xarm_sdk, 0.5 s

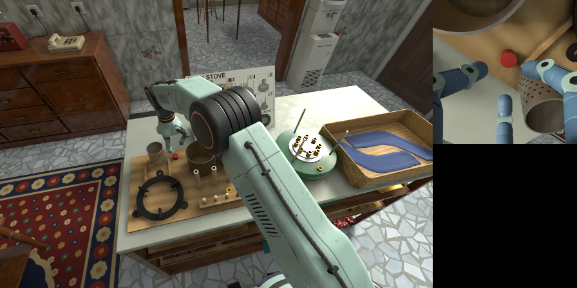R 585 258 920, -1 -1 -100, -21 98 -1, 42, tips 0 -29 146, 25 14 147, -25 14 147. Base. Head -12 50. Camera 47 194 1534, 63 -13 -77, -21 -98 0
arm.set_servo_cartesian([585.2, 257.9, 919.6, -179.6, -0.6, -168.1])
arm.set_gripper_position(249)
arm.move_thumb(0.0, -28.8, 146.4)
arm.move_index(25.1, 14.4, 146.8)
arm.move_middle(-24.8, 14.4, 146.6)
base.move(0.0, 0.0, 0.0)
head.move(-12.1, 49.9)

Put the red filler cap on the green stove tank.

arm.set_servo_cartesian([590.5, 269.7, 883.4, -179.8, -0.2, -168.1])
arm.move_thumb(0.0, -29.0, 146.4)
arm.move_index(25.4, 14.5, 146.9)
arm.move_middle(-24.8, 14.8, 146.7)
